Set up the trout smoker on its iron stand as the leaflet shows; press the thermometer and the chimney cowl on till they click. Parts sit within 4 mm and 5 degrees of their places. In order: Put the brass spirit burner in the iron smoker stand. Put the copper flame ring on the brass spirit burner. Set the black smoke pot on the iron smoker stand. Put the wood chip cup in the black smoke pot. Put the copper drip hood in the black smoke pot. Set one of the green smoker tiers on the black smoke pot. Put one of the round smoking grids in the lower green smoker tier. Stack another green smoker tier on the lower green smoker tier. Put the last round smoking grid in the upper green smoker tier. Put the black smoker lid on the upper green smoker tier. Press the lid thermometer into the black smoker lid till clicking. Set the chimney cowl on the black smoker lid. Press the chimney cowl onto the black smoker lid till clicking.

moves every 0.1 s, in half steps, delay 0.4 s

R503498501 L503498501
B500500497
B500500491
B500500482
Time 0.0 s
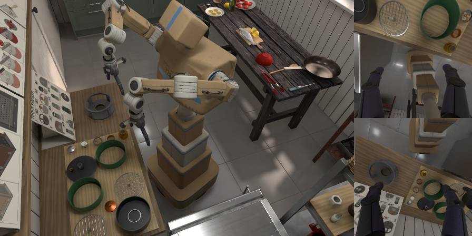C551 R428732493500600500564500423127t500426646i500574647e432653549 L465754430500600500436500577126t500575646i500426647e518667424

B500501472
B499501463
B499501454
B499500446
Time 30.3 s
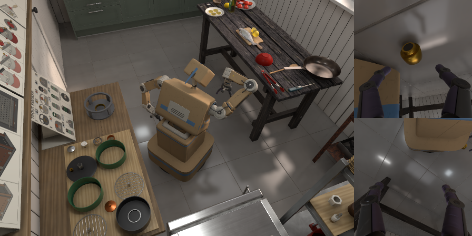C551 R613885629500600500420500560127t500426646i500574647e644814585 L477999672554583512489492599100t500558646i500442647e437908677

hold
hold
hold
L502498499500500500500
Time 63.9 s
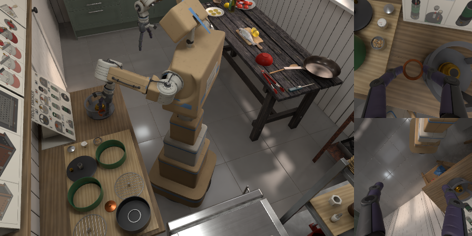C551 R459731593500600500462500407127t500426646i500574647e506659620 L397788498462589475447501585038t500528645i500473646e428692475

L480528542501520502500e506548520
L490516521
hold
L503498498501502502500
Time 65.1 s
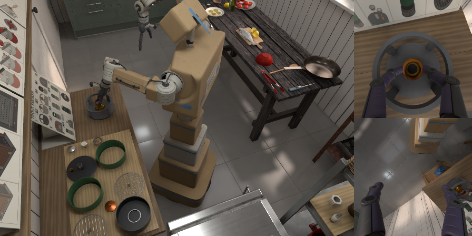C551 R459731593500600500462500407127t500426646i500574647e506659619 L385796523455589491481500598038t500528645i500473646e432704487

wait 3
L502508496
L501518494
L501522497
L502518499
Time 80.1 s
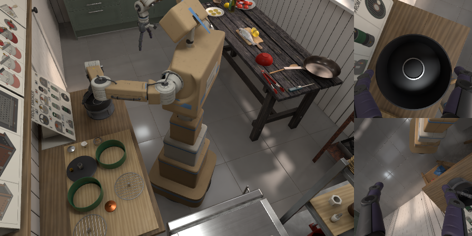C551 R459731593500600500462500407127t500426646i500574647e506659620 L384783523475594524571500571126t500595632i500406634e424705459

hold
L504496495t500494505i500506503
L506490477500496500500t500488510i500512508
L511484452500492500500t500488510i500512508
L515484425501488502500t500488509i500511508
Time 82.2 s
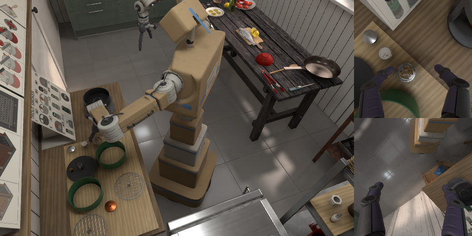C551 R459731593500600500462500407127t500426646i500574647e506659620 L395800459466593515540500591087t500555646i500451646e443712406

L503496501t500499499i500494500
L503500501t500495500i500507500
L501514502t500488500i500512500
L502528503t500488500
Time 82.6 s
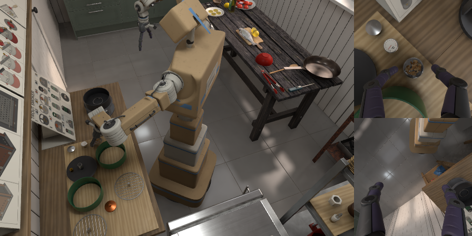C551 R459731593500600500462500407127t500426646i500574647e506659620 L396803455465593515538500592075t500549647i500458647e446713403

L502520503t500489500i500512500
Lt500488500i500505500
L503498501t500489500i500505500
Lt500498499i500504499
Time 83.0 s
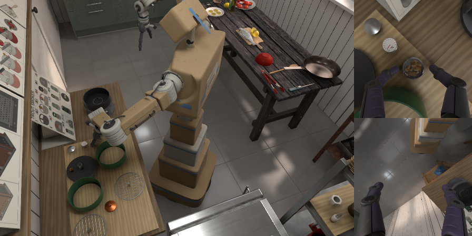C551 R459731593500600500462500407127t500426646i500574647e506659620 L396805455466593515538500592062t500541646i500463647e446714403

Lt500496498i500515496
Lt500491497i500522494
Lt500487497i500522494
Lt500485497
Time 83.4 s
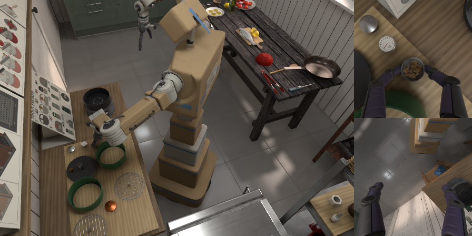C551 R459731593500600500462500407127t500426646i500574647e506659620 L395807455465593515538500592047t500531647i500468647e446715404

L502494503
hold
hold
L504496502
hold
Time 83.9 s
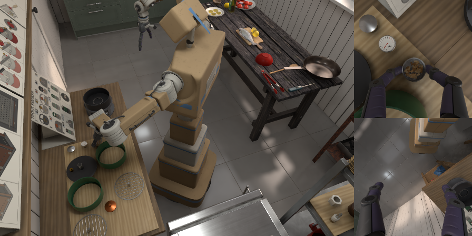C551 R459731593500600500462500407127t500426646i500574647e506659620 L395807455465593515538500592045t500533646i500472646e446715404

hold
L502474503
L501450512500502500500
L497438536500506500500e481476518
L494436559500510500500
L491432576497512499500
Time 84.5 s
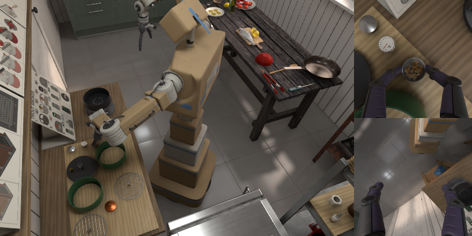C551 R459731593500600500462500407127t500426646i500574647e506659620 L396807455465593515538500592045t500533646i500472646e445715404

L488432583497514499500
L489430587500514500500
L489432584500514500500
L490430586500516500500
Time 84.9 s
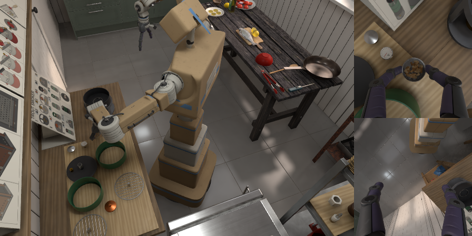C551 R459731593500600500462500407127t500426646i500574647e506659620 L394796462466592517542499591045t500533646i500472646e442711406

L490434586500516500500
L490456589500514500500
L488476593500514500500
L487494595500516500500
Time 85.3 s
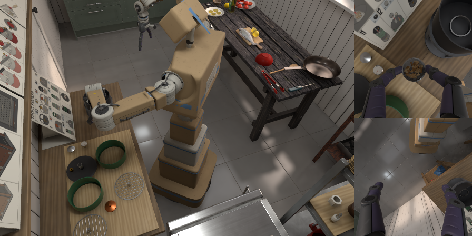C551 R459731593500600500462500407127t500426646i500574647e506659620 L391782480468593519551500586045t500533646i500472646e434705418

L489508594500516500500
L492532585501514502500
L494550569501512502500
L495554554501510502500
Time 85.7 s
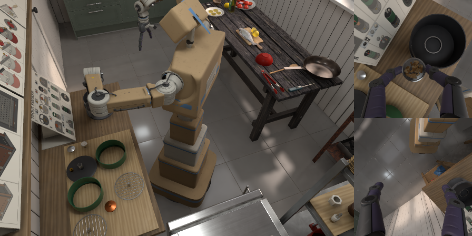C551 R459731593500600500462500407127t500426646i500574647e506659619 L388773499471593523560500580045t500533646i500472646e427701434

L496542537501508502500
L500522517
L503506505
hold
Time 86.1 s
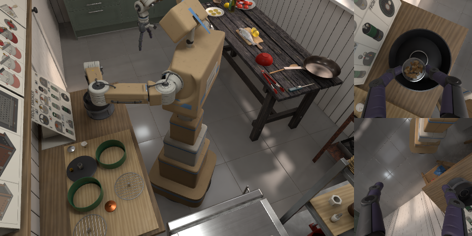C551 R459731593500600500462500407127t500426646i500574647e506659620 L385779517474593526568499573045t500533646i500472646e424704451

hold
hold
hold
L503498498
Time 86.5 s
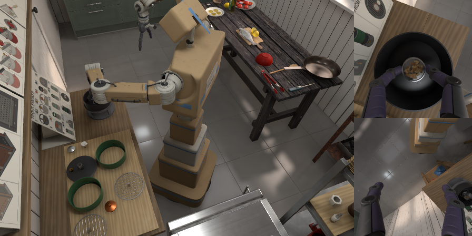C551 R459731593500600500462500407127t500426646i500574647e506659620 L384785522474593527571499570045t500533646i500472646e424707456

L502498496
hold
hold
hold
L503506501
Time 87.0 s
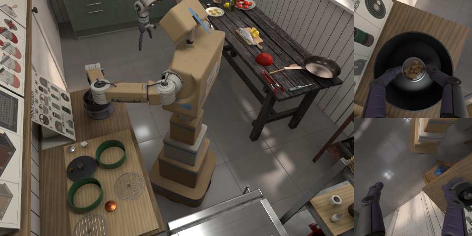C551 R459731593500600500462500407127t500426646i500574647e506659620 L384786522474593527571499571045t500533646i500472646e424707456

L503516501
L504520499
L504516499
L502508499
hold
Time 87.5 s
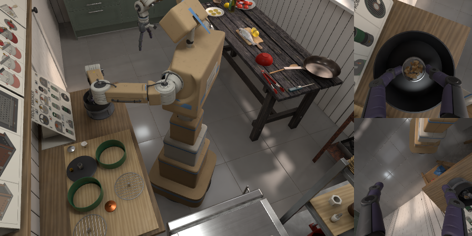C551 R459731593500600500462500407127t500426646i500574647e506659620 L384787522474593527571499571045t500533646i500472646e424708455

L503498498
hold
hold
hold
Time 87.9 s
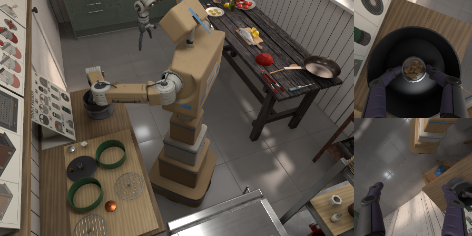C551 R459731593500600500462500407127t500426646i500574647e506659620 L384790522474593527571499570045t500533646i500472646e424710456

Lt500493498i500510498
L504496499t500499500i500501500
L504494499t500502500i500498500
L502490499t500504500i500496500
L502474499t500509500i500490500
L503460501t500508500i500489500
L503468501t500503500i500493500
L504486499
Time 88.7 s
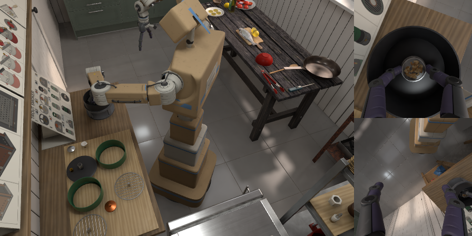C551 R459731593500600500462500407127t500426646i500574647e506659620 L384790522474593527571499571048t500534646i500470646e424710456

hold
hold
L504476485500496500500t500494500i500506500
L508456466500490500500t500488500i500512500
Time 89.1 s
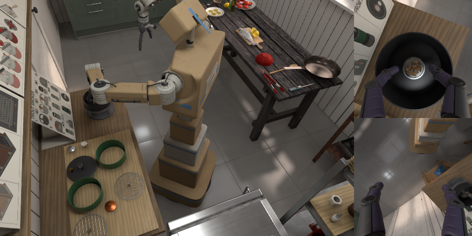C551 R459731593500600500462500407127t500426646i500574647e506659620 L384784522474593527571499571066t500542646i500460647e424707455

L514452438500486500500t500488500i500512500
L518458416501480502500t500498500i500503500
L520476400501476502500t500493498i500510498
L522492393500474500500t500497499i500503499e517496418
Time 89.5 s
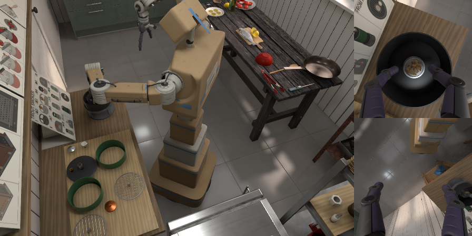C551 R459731593500600500462500407127t500426646i500574647e506659620 L384783521474593527570499571063t500540646i500461647e424706454

L523504395500474500500t500492499i500510498e522498422
L523510395500472500500t500499500i500502500
L524514392500472500500t500495499i500509498
L526512396500474500500t500503501i500496502
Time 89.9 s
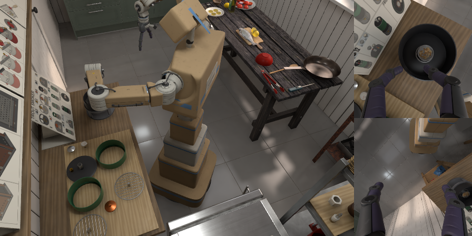C551 R459731593500600500462500407127t500426646i500574647e506659620 L387775505469592524560500580043t500530646i500471646e426702438

L528512394498474501500
L528510394498472501500i500494502
L529510393498472501500
L530510398500474500500
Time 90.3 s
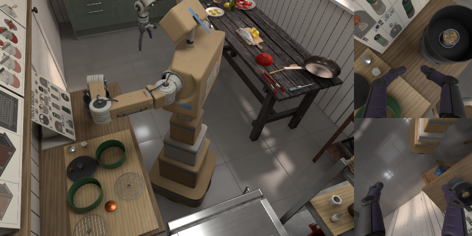C551 R459731593500600500462500407127t500426646i500574647e506659620 L392777482464592518543499591030t500524645i500478645e433703420

L530512398500474500500
L530512398498474501500
L531510399498474501500
L531510399499474503500
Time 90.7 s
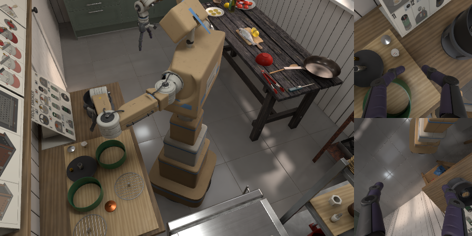C551 R459731593500600500462500407127t500426646i500574647e506659620 L398780459460591510524500597036t500527646i500474647e444705404

L533510398499474503500
L534510397498472501500
L536510399498472501500e576502473
L536512399499474503500
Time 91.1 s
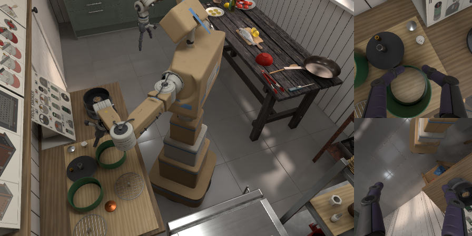C551 R459731593500600500462500407127t500426646i500574647e506659620 L404783436459591502504500600037t500527646i500474647e460706391

L536512399499474503500
L537510401498474501500
L538510399498472501500e560500493
L538510402499472503500e557502498
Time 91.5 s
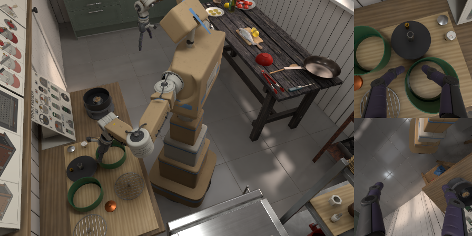C551 R459731593500600500462500407127t500426646i500574647e506659620 L411786414458590493484500599037t500527646i500474647e478706384

L540512401499474503500e552500499
L541516403498474501500e540504499
L538530409498476501500e527508501
L535546419498478501500e514516503
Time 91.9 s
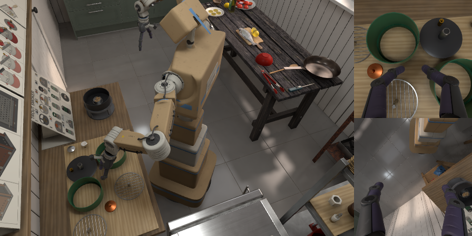C551 R459731593500600500462500407127t500426646i500574647e506659620 L418789392459590485465500594037t500527646i500474647e493706382

L528546438498482501500
L520536458498488501500
L511518481
hold
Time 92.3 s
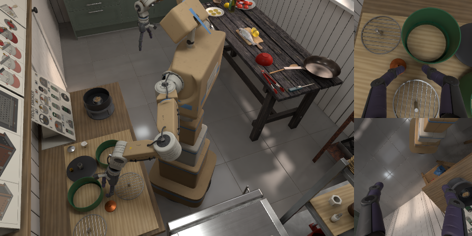C551 R459731593500600500462500407127t500426646i500574647e506659620 L427794372462590477448500586037t500527646i500474647e502706382

L504496502498500501500
hold
hold
hold
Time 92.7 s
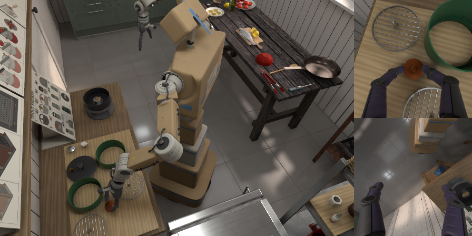C551 R459731593500600500462500407127t500426646i500574647e506659620 L431802361464589473441500581037t500527646i500474647e503709382

L501496502
L499496503
L501496504
hold
hold
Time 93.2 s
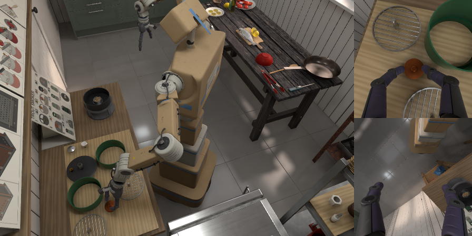C551 R459731593500600500462500407127t500426646i500574647e506659619 L431802361464589473441500581037t500527646i500474647e503709382

L503496501
hold
L503504501t500488500i500512500
L503520501
L503522501t500488500i500513500
Lt500498499i500504498
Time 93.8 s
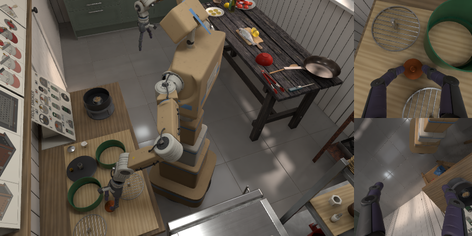C551 R459731593500600500462500407127t500426646i500574647e506659619 L431802362464589473441500581037t500527646i500474647e503709382

L504500502t500494498i500510496
Lt500498500i500504499
Lt500494499i500508498
Li500508498
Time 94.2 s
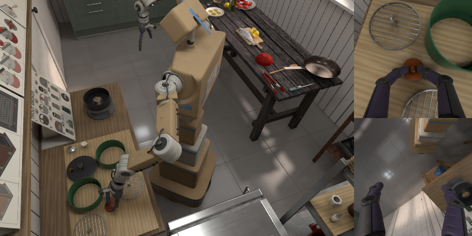C551 R459731593500600500462500407127t500426646i500574647e506659619 L430806362464589473441500581014t500516646i500485647e501710382

hold
Lt500495498i500508497
L501492502t500492497i500511496
L501470502t500494498i500509497e512496499
L502444506i500508497e519486499
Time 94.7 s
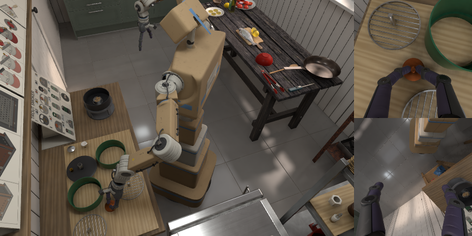C551 R459731593500600500462500407127t500426646i500574647e506659619 L431806362464589473441501581009t500513646i500488646e501710382

L498418518500502500500t500495498e519478499
L491410530500506500500t500493497i500510496
L484426544500510500500t500492496i500512495
L479454558500512500500t500491496i500514494
L470472581500514500500t500490496i500516493
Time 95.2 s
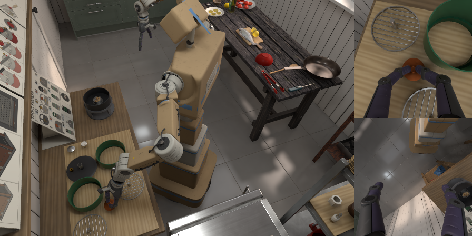C551 R459731592500600500462500407127t500426646i500574647e506659620 L430800362464589473441500581008t500513646i500488646e504708382

L465482596500516500500t500492497i500514494
L464484601500520500500t500495498i500508497e444508499
L466484603500520500500
L468484606500520500500
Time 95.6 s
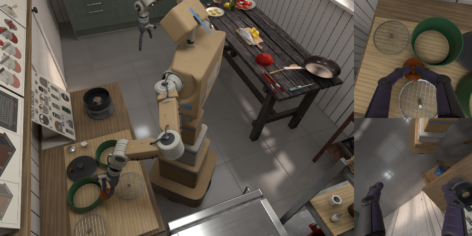C551 R459731593500600500462500407127t500426646i500574647e506659620 L427786371462589475446500584008t500513645i500488646e504704382

L468484606502520499500
L468484603502520499500
L469484605500520500500
L469484605500520500500
